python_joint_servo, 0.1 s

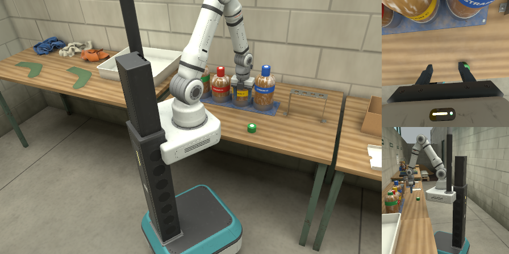R joints -12 26 136 1 18 -23, 416 76 141, 1 1 -100, 56 -83 0, 64. Torso joints 530. Base. Camera -424 -978 966, 36 72 -60, 87 -49 -8
arm.servo_j([-0.207, 0.450, 2.371, 0.014, 0.306, -0.399])
arm.gripper.move(0.064)
torso.move(0.530)
base.move(0.000, 0.000, 0.000)

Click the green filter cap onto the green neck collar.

arm.servo_j([-0.079, 0.507, 2.410, 0.005, 0.210, -0.518])
